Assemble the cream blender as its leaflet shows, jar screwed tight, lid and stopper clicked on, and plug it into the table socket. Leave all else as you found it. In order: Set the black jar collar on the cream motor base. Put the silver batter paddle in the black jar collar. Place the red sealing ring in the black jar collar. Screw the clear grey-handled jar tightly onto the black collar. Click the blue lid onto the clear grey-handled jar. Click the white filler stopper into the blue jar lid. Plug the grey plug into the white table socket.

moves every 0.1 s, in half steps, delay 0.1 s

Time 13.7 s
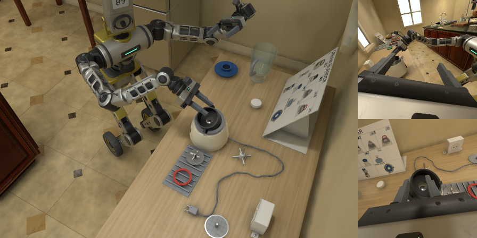C550 R524716437580548465459502409041e419728465 L540688529429512431439539569110e542736597

R444564401497484506500 L501500499
R450578407497484503500
R459582421497486503500
R465590429500492508500
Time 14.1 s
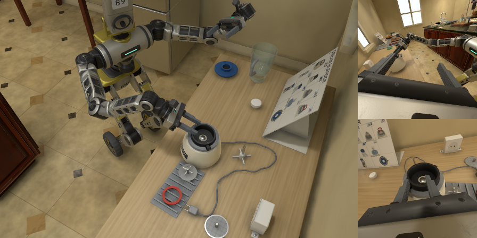C550 R515723425587545479476500403041e410734461 L540688530429512430439539569110e542735597

R468600426502500513500
R471610426503506517500
R504512487503500500500 B500500500
R510502495504502498500
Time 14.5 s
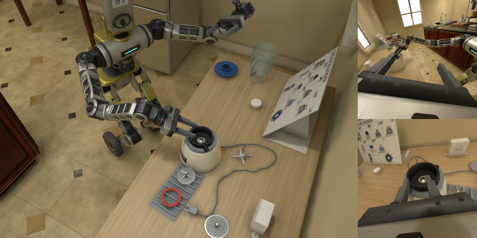C550 R512725421590541485483500401040e408736461 L540688529429512430439539569110e542736598

R513500512503502500503
R501498501500504503500
L501500501
R503502500
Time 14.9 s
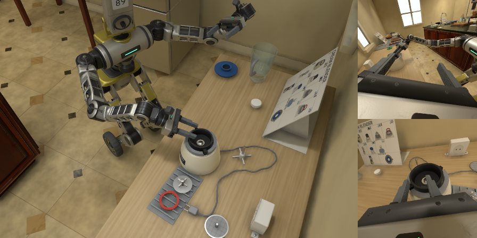C550 R514725422590542485483501401043e409736461 L541688529429512431439539569110e542735597

R500492500
R497482500 L499500499
R497466497
R498454496 L499500499
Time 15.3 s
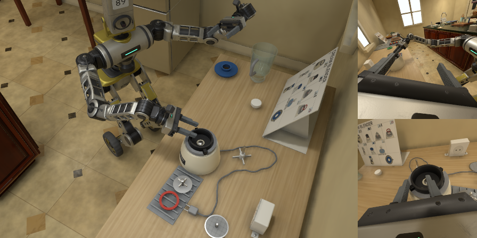C550 R514721422589542485483501401043e410733461 L541688529429512430439539569110e542735598

R497454489500504506500
R495464479500508511540
R494476478500510514540
R494488480500508511540
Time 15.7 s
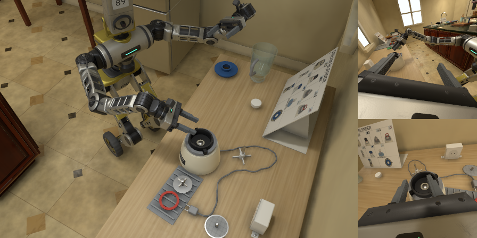C550 R513713419586548481479501402079e414724463 L541688529429512430439539569110e542735598

R497496489502506507531
hold
hold
hold
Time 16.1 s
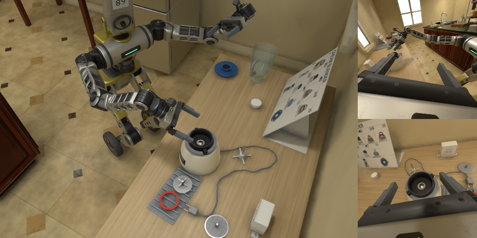C550 R512712417584551480476501403110e415721464 L541688529429512430439539569110e542735598

hold
R503508497
R508516497
R515528495499500499500
R520536494
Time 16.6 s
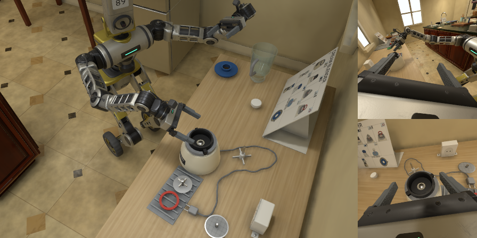C550 R514716417584550479476500403110e416723464 L541688529429512430439539569110e542735598

R521540492
R520538494
R515532495
R513528495
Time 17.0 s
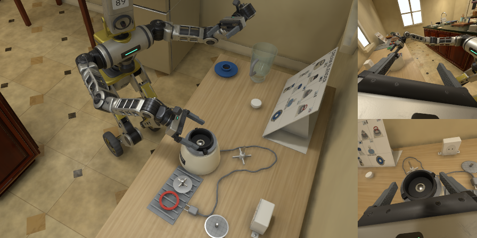C550 R518723415584550479476500403110e419726465 L541688529429512430439539569110e542735598

R508518497
R507510498
R503504500
hold
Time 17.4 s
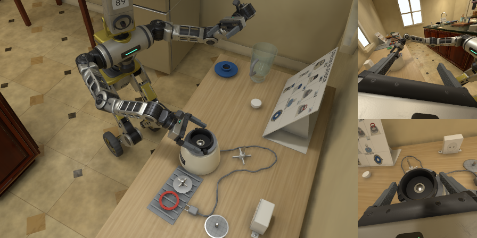C550 R520726415584550479476500403110e420726466 L541688529429512430439539569110e542735598

hold
hold
R500500500500498500469
hold
hold
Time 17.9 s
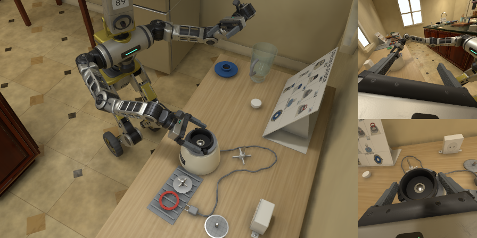C550 R520726415584550480477500403091e420726466 L541688529429512430439539569110e542735598

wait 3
R502500504500502500500
R506500508500504500500
R508500515500508500500
R512500525500510500500
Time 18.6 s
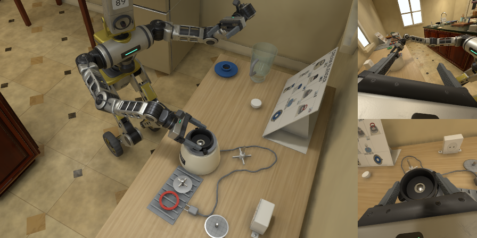C550 R520726415584550477474499403091e419727465 L541688528429512430439539569110e542735597

R523502540501512499500
R530502553501514499500
R540504565503514497500 L503502503
R543502565503512497500 L504502504
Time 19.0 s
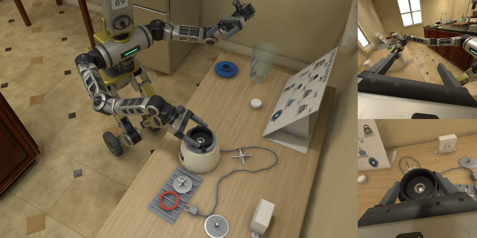C550 R521726420580550467463498407091e418729465 L540688528429513431439539569110e542736597

R540502565504514498500
R536504561504516498500 L501500501
R532502560503514497500
R536502564503512497500
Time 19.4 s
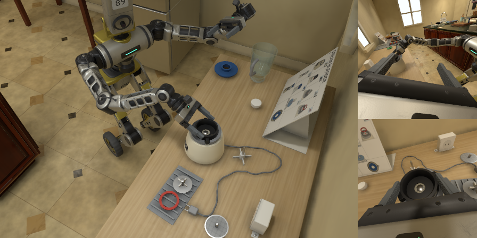C550 R526726429574550455449498414091e422729467 L540688529429513430439539569110e542736598

R537504565504514498500
R535502563503516500500
R536504561504514498500
R537504562504514498500
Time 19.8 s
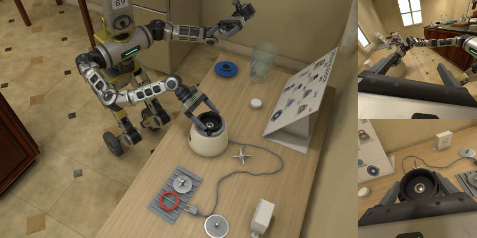C550 R531726438568549445438497421091e429727472 L540688529429513430439539569110e542736598

R536504561504514498500
R534504560503512497500e535478533
R528504549503510497500e526476527
R523504543504506498500e523484525
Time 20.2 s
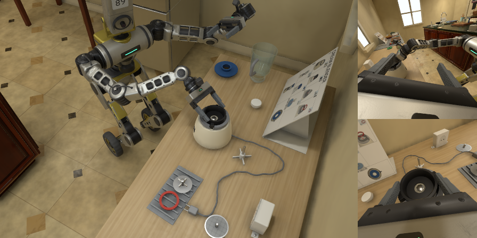C550 R536726447560549437428498430091e436723478 L540688529429513430439539569110e542735598

R524504539504502498500e521486522
R522504535504498498500e513486515
hold
hold
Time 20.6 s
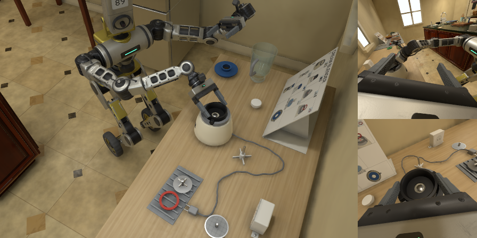C550 R537726450555549433424497435091e438720481 L540688529429513430439539569110e542735598

hold
R507506510506496497500
R497506497506498497500
R497504497
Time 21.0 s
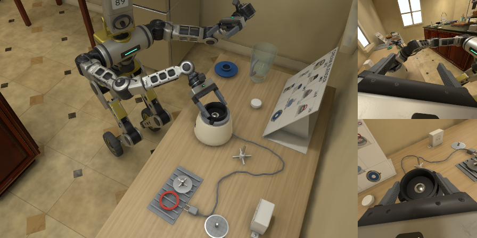C550 R536726449556549433424499435091e437720479 L541688529429512430439539569110e542735598

R500502503501498499519
R502502504
hold
R497500497 L500500497
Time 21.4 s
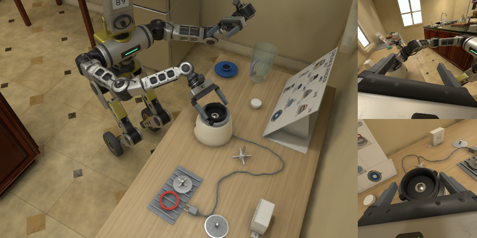C550 R536726449557549434424500435110e437720479 L541688529429512430439539569110e542735598

R500500500 L500500500
hold
hold
hold
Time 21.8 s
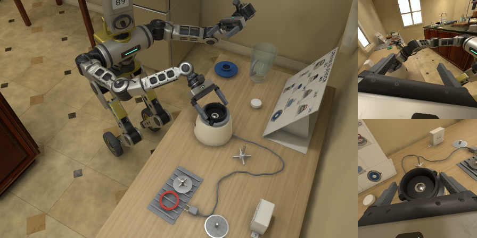C550 R536726449557549434424500435110e437720479 L541688529429512430439539569110e542735598

hold
R499492501
R496482502
R492466503500498500500
R486456500
R474452484501498501500
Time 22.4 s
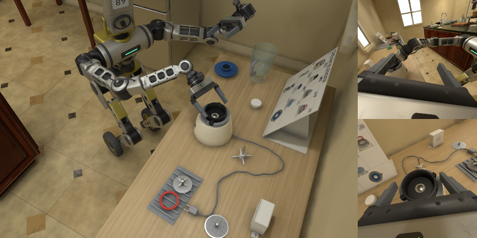C550 R535721450557549435425500434110e436717478 L541688529429512430439539569110e542735598

R464458466501496501500
R451472444501492501500
R444486428501490501469
R438502417501490501500
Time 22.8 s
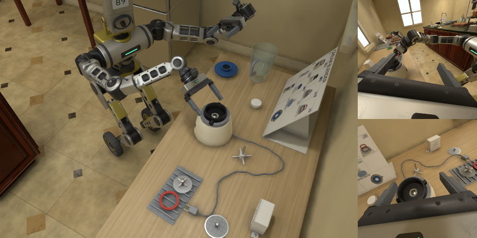C550 R526714441559551437428499431110e426716471 L541688529429512430439539569110e542735598

R438514414501488501460
R438528414503488503468
R439538418503490503460
R442552424501490501469
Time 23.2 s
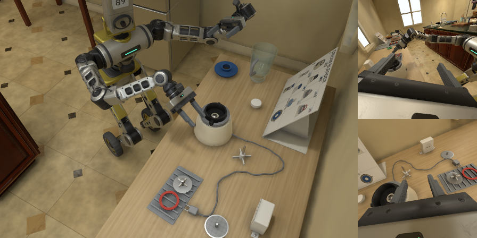C550 R513718423563552443433500425033e412721462 L541688529429512430439539569110e542735598

R447560428501490501500
R450570434501490501500
R454576441501488501500
R463574452501490501500
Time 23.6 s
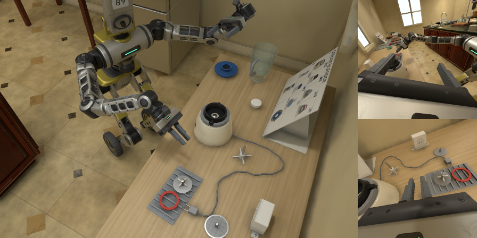C550 R502731408567554449439500420016e400730458 L541688529429512430439539569110e542735598

R470566461501492501500
R482550475501494501500
R488532483
R496514493
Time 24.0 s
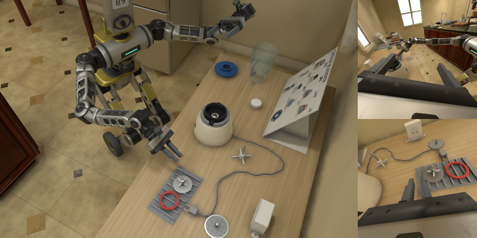C550 R496744401569555453444500417016e396735458 L541688529429512430439539569110e542735598

R499506499
hold
hold
hold
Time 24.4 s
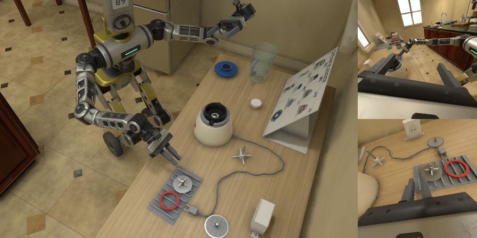C550 R496745400569555453444500417016e396736458 L541688529429512430439539569110e542735598

R504508498500498500500
R507520496
R512536493
R515546490
R514546491
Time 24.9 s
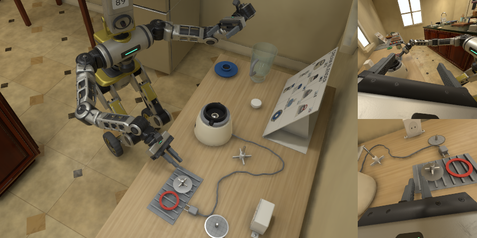C550 R498750399570555454445500417016e398738459 L541688529429512430439539569110e542735598

R511540494
R507526496
R503518497
R501508499
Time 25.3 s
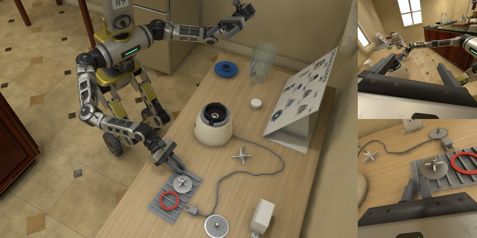C550 R500758398570555454445500417016e400741459 L541688529429512430439539569110e542735598

hold
hold
R500498500500500500484
hold
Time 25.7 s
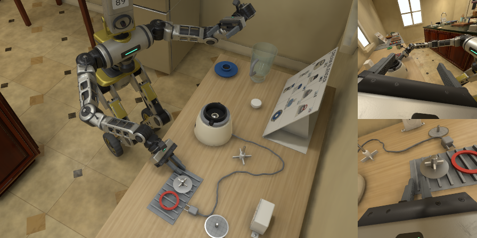C550 R500758398570555454445500417016e400741459 L541688529429512430439539569110e542735598

hold
hold
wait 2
R503500506
R506500514
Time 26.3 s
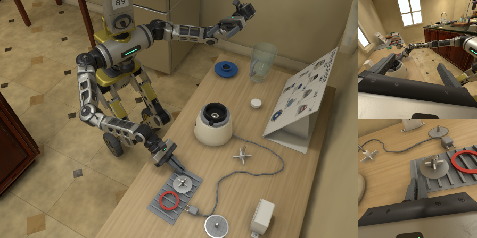C550 R500758398570555454445500417005e400741459 L541688529429512430439539569110e542735598

R509500525500498500500
R514500535
R520500543500498500500
R523500549500496500500
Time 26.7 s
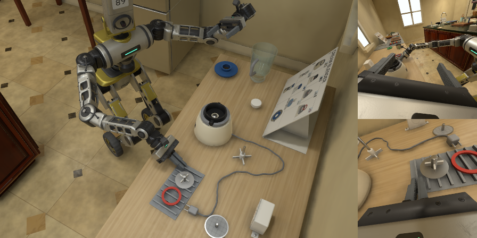C550 R503758405570555454445500416005e400742459 L541688529429512430439539569110e542735598

R523500552
R522500553500496500500
R523500554500496500500
R523500552500496500500
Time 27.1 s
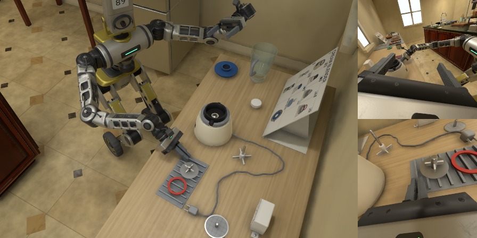C550 R508758416571555456447500415005e401743460 L541688529429512430439539569110e542735598

R520500546500496500500
R517500538
R512500528
R509500520501498499500
